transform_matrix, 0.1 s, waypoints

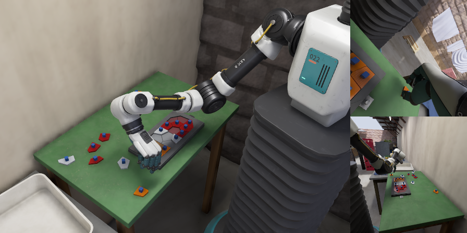R 472 -249 926, 23 11 -97, -40 92 1, 11, tips 15 28 125, 15 65 126, 6 43 74, -10 40 66, -22 39 59. Base. Camera 825 344 1726, -47 -61 -64, -81 59 3
matrix: -0.887 -0.400 0.230 0.472 -0.384 0.916 0.112 -0.249 -0.256 0.011 -0.967 0.926; gripper: 0.011; thumb: 0.015 0.028 0.125; index: 0.015 0.065 0.126; middle: 0.006 0.043 0.074; ring: -0.010 0.040 0.066; little: -0.022 0.039 0.059
base: 0.000 0.000 0.000

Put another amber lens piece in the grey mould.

matrix: -0.865 -0.420 0.273 0.513 -0.400 0.908 0.127 -0.222 -0.302 0.001 -0.953 0.922; gripper: 0.012; index: 0.015 0.066 0.126; ring: -0.010 0.041 0.065; little: -0.021 0.038 0.059
